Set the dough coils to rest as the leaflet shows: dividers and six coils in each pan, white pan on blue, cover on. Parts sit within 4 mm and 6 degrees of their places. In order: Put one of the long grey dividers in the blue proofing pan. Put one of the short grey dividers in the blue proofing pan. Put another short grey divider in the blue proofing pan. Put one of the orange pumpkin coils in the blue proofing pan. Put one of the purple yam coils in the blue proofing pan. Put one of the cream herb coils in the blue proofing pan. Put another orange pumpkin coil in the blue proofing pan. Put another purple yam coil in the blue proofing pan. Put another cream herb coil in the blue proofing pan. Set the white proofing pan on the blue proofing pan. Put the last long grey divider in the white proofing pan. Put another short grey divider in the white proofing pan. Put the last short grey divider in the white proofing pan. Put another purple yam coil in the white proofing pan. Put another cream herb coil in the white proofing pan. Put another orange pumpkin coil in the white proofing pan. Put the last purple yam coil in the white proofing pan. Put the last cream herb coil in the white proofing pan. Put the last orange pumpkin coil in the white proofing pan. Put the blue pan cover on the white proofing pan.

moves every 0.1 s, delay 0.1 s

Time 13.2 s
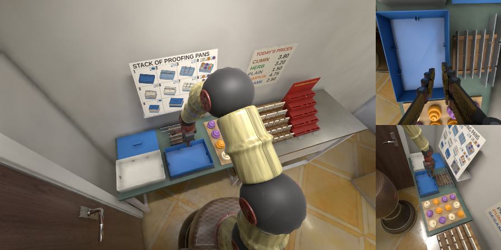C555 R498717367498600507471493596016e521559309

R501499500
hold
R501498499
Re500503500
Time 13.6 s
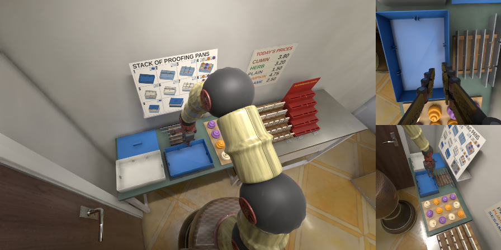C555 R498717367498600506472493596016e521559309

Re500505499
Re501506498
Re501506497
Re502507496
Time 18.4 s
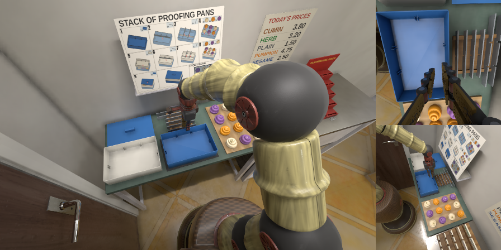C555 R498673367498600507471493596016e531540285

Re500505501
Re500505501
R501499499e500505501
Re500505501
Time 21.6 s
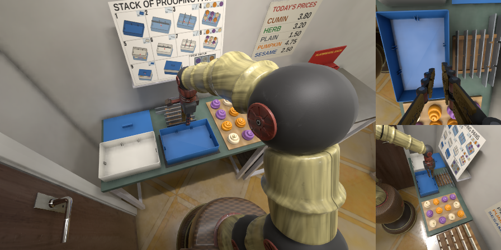C555 R498661367498600507471493596016e533537280

Re499503502
Re499503502
R501499499e499503502
Re499503502
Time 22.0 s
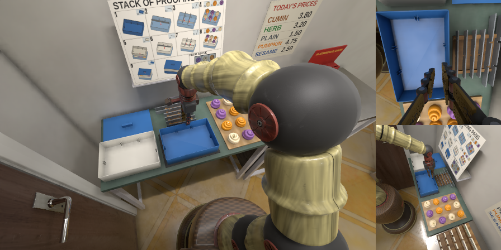C555 R498660367498600507471493596016e533536279

Re499503502
Re499503502
Re499503502
Re499503502
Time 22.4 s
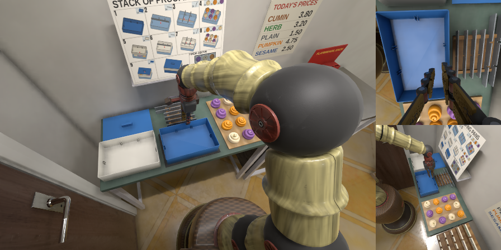C555 R498659367498600507471493596016e533536279

Re499503502
Re499503502
Re499503502
Re499503502
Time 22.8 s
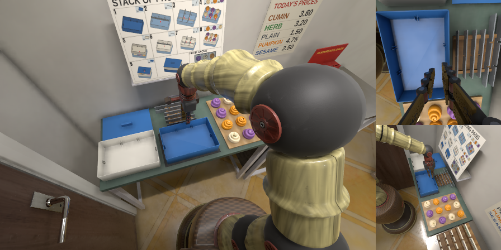C555 R498658367498600507471493596016e534536278

Re499503502
Re499503502
hold
hold
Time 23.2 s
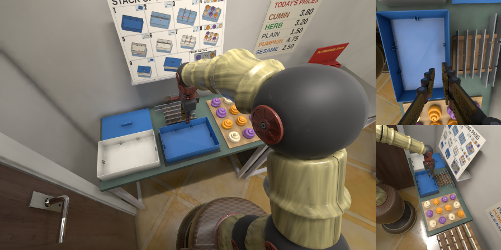C555 R498657367498600507471493596016e534536278

R496501512504500501497
R491504527508500502500
R485508543513500504500
R482511554516500505500
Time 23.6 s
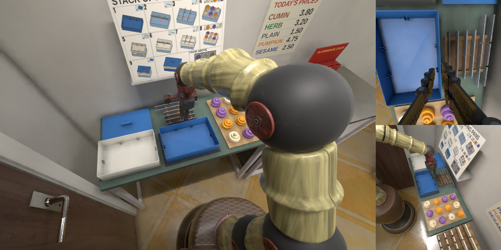C555 R495658375496599514472486595016e533537280

R480513558517500505500
R480516557517500505500
R484522549514500504500
R488527538510500503500
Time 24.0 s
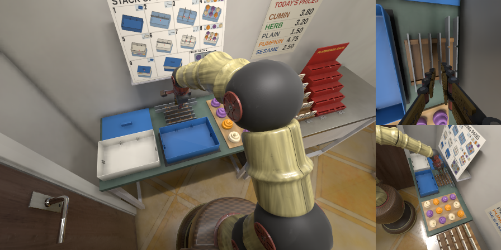C555 R486665400490593535473463589013e528543291

R493527525507500502500
R496521515
R499511506
hold
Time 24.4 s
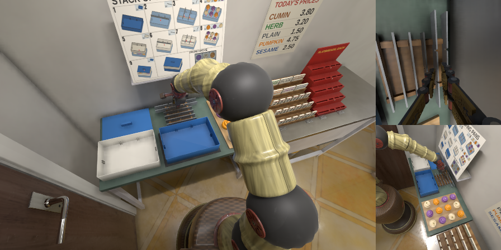C555 R483676409488590542474457586013e524551301

hold
R501498499
hold
hold
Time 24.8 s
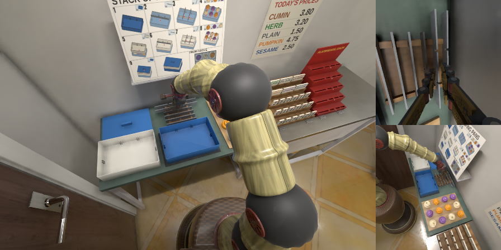C555 R483677410488590542474456586013e524552302

R501497499
hold
hold
hold
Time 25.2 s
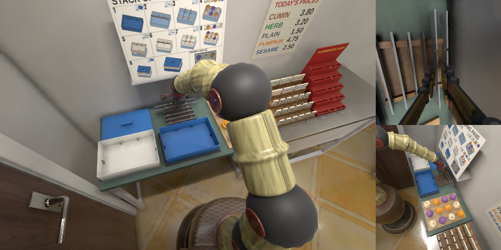C555 R483676410488590543474456586013e524552302

hold
R501504501500500501500e499511505
R500510503
R500513503
R499507505
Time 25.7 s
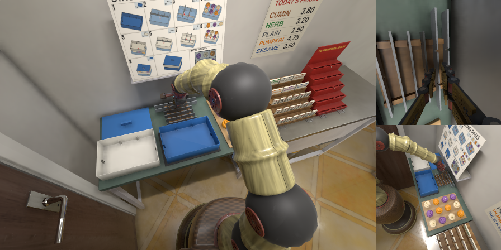C555 R483677410487590542474456586013e524552303

R500508503
R500508503500500500487
R501504500
R501500498
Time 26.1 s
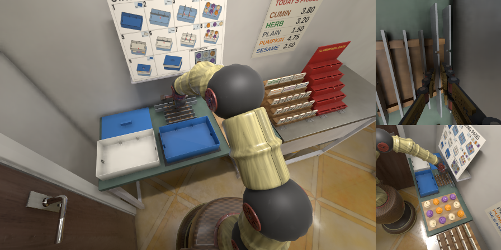C555 R483682412487590542474456586013e523555306

R501498497
R501498498
hold
hold
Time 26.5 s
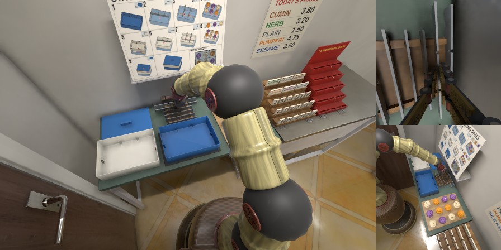C555 R483682412488590542474456586006e523555306

hold
hold
R502490496
R503481492
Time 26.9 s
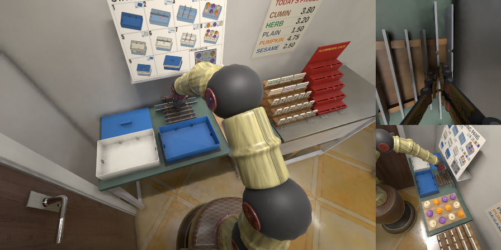C555 R483682412488590541474457586004e523555306

R505466486
R507460479
R509461472497500500500
R511466465494500499500
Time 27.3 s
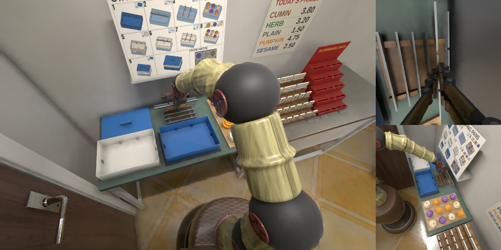C555 R484671406487589543475455586003e526548297

R514477454490500497500
R517488444486500495500
R518497438483500495500
R518502436482500495500
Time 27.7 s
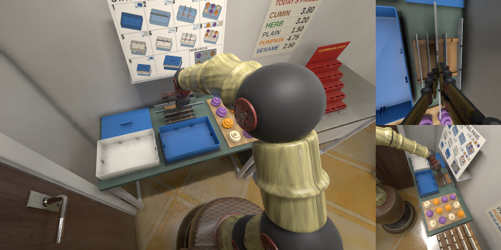C555 R490661388490594532473467590003e531540284

R518504437482500495500
R517504442483500495500
R514503454487500496500
R510502468490500497500
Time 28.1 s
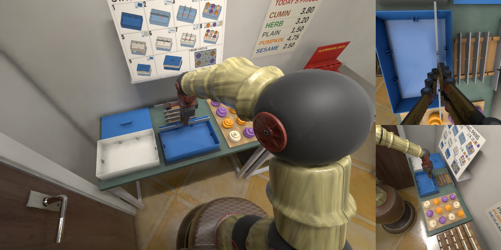C555 R497662363497600509472490595003e534536275

R505500483494500498500
hold
R501499499
hold
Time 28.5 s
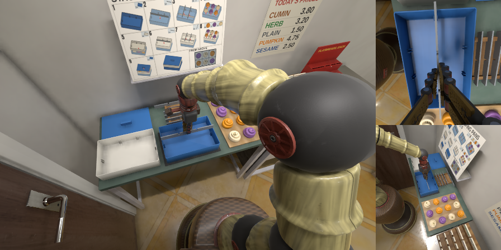C555 R499663354500600500472500596003e534535274

hold
hold
R501498498
hold
hold
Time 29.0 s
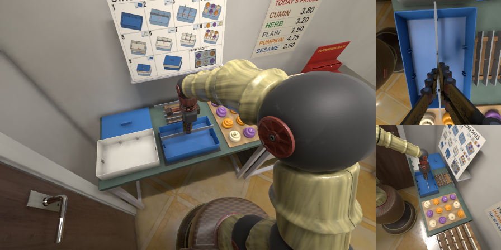C555 R500663354500600500472500596003e535535274

hold
R503501500501499498500
R504503501501499496500
R503506500501499496500
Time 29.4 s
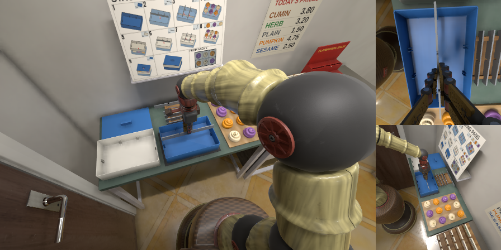C555 R500664354502600501471500596003e534535274

R501506499
R499505498
R498503498
R498504498500500501500
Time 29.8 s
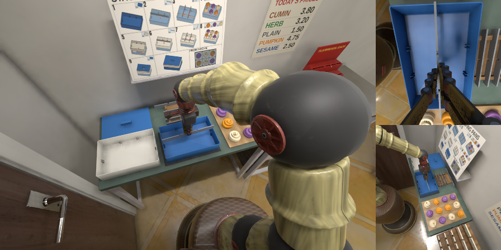C555 R500666354505600501470500596003e533536275

R500506499499500502500
R502511500499501503500
R503516500499500503500
R502517499500500502500
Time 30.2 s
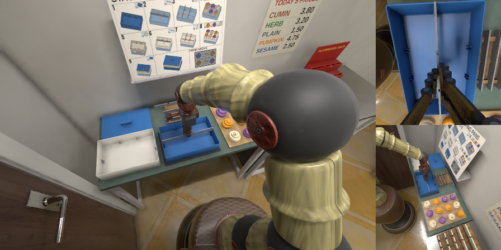C555 R500671354502600500471501596003e532537278

R502515499
R501515499
R501514499
R501512499
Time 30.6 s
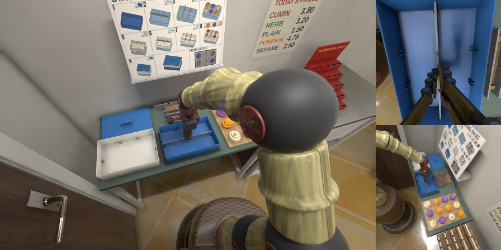C555 R500679354501600500471500596003e531540281

R501509499
R501505499
hold
hold
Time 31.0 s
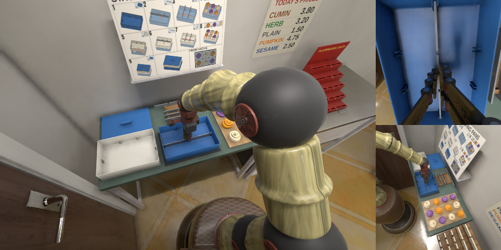C555 R500682355500600500471500596003e530541284

R501498499
hold
hold
hold
R501499499500500500510
R501499499500500500509
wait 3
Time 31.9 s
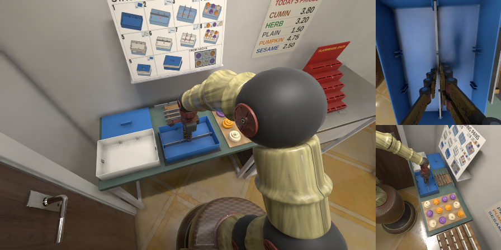C555 R500682354501600500471500596011e530541284

hold
R501494499
R501483499
R500470500
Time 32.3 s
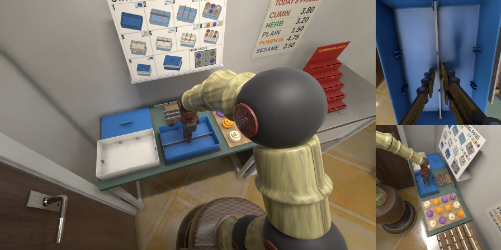C555 R500681354501600500471500596015e531541283

R499459502
R494459511
R484471527
R474484542
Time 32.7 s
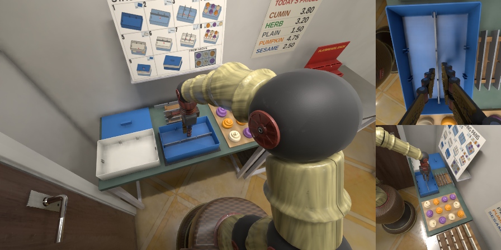C555 R499667357500600501471499596015e533537278

R470494549500501500500
R472503547
R477514538
R484523526501500501500
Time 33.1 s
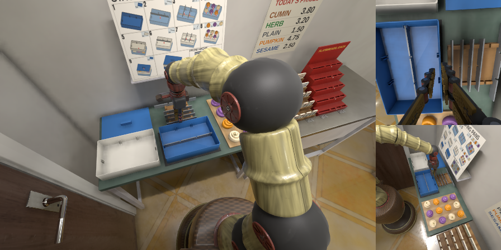C555 R487664375501600500472500596015e525543292

R492524513
R498518504
R500508500
R501501499
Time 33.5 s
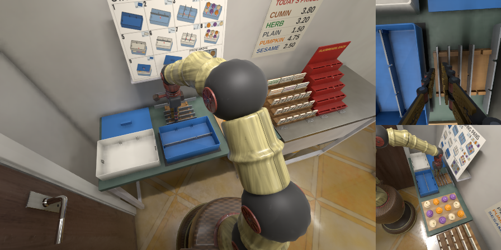C555 R483673383501600500472500596015e521549301

hold
hold
R501506498
R501512498500500501500
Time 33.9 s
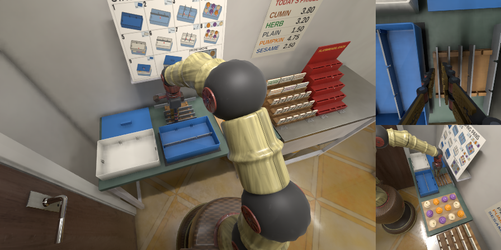C555 R482674383500600501472500596015e521550301

R501513498
R501511499
R501510499
R501509499
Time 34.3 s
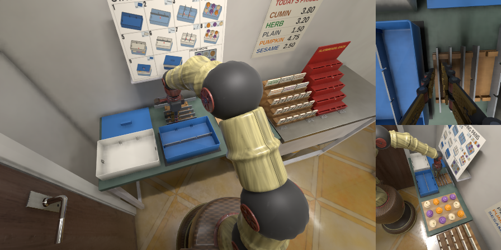C555 R482680383500600500472500596015e520552303

R501504499
R501500499
hold
R501498499500500500485
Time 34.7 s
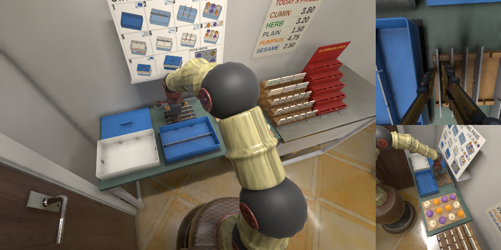C555 R483683382500600500472499596015e520553304

hold
hold
hold
hold
hold
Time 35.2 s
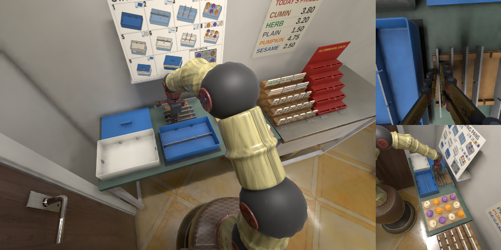C555 R483683382500600500472500596004e520553304

hold
hold
hold
hold
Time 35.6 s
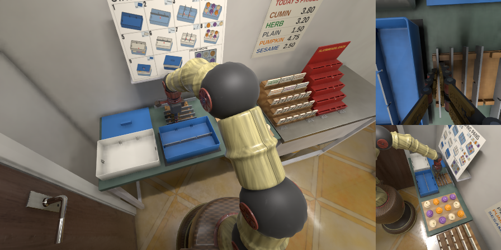C555 R483683382500600500472500596003e520553304

R501490499
R501480499
R501467499500500500500
R501460497500498500500
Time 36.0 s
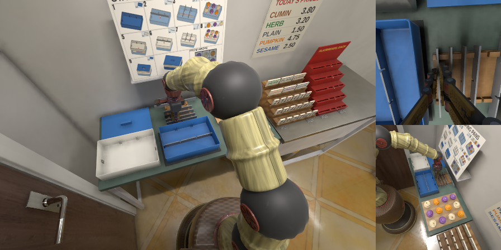C555 R483679382500600501472499596003e520551302

R502458491500491500500
R505464483499482500500
R506479476500473500500
R507493470500467499500
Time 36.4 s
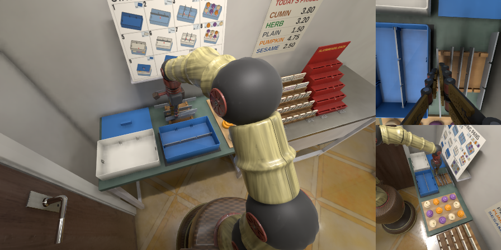C555 R483663379499600501459499591003e524544294

R508501468500465499500
R508501469499465500500
R508501468499465500500
R507501468500464500500
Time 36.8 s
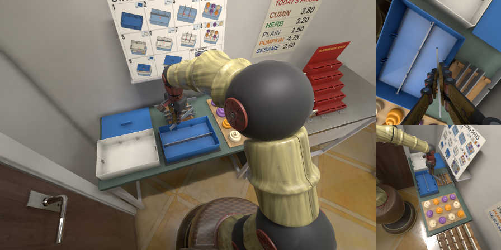C555 R486662366499600501420499560003e527540285

R507500468500464499500
R508501468499465499500
R507501470499466500500
R507501472500469500500
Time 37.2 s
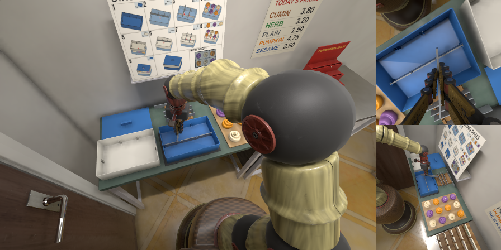C555 R489663353500600501401500511003e531536275

R506500477500476500500
R504499484499483500500
R502499492499491500500
hold
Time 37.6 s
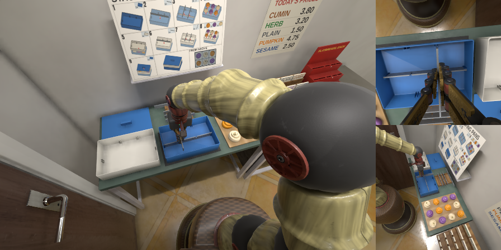C555 R491664344499600500404499474003e534535269

hold
hold
R502500499503500500500
R503503499505500501500
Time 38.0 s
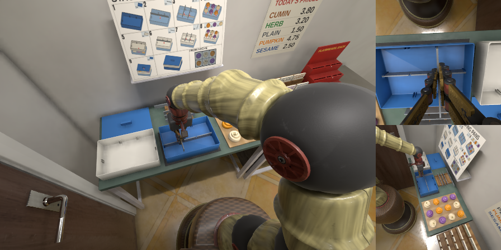C555 R491664343499600500404499471003e534534269

R502505499504500501500
R502505499
R501505498
R502504496
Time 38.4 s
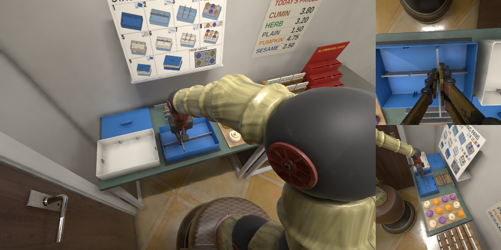C555 R491667343499600505404500471003e534535268

R502503496499500499500
R501504498498500499500
R500511500496500499500
R500516501495500499500
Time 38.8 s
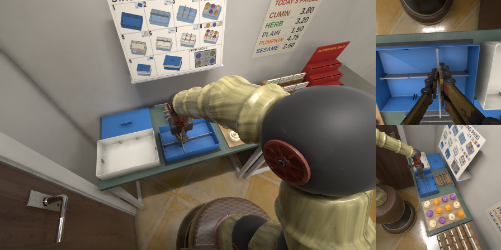C555 R492669343500600503404501471003e533535269

R501517501
R501515500
R501513499
R501513499
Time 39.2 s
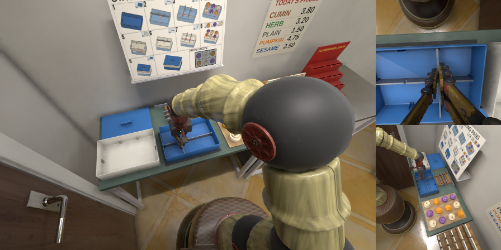C555 R492677343501600499404500471003e530538275

R501513500
R501510500
R501504499
hold
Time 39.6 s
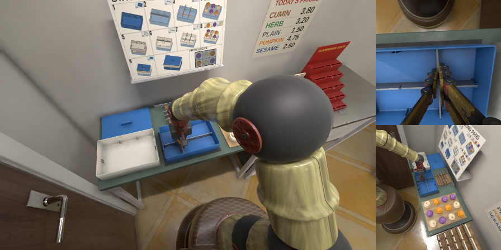C555 R492683343501600498404500471003e528540278

hold
R501500499500500500510
R501500499500500500509
hold
hold
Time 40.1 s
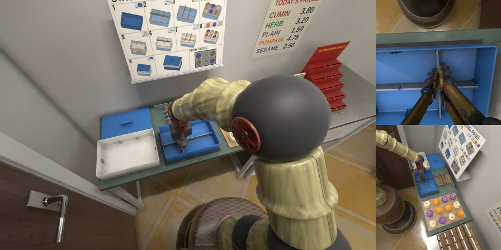C555 R492683343501600498404500471003e528540279

hold
hold
hold
hold
R501490499
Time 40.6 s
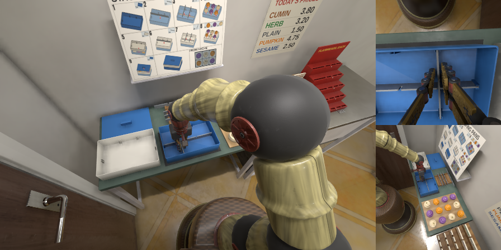C555 R492683343501600498404500471015e528540279

R501477499
R500464501501502500500
R500455504501505500500
R498460512501513500500
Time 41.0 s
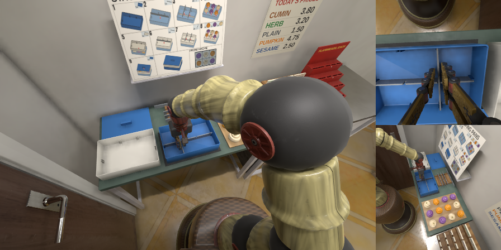C555 R492675343501600499404500472015e531537274

R495476524501525501500
R493491533502533501500
R492498535502535502500
R492498534503535502500
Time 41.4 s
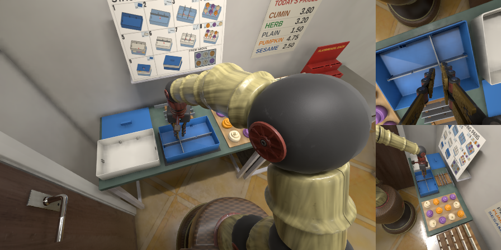C555 R489664353500600501400500504015e531536275

R493497533503535502500
R493497534503535503500
R493498534503535504500
R493498534503535504500
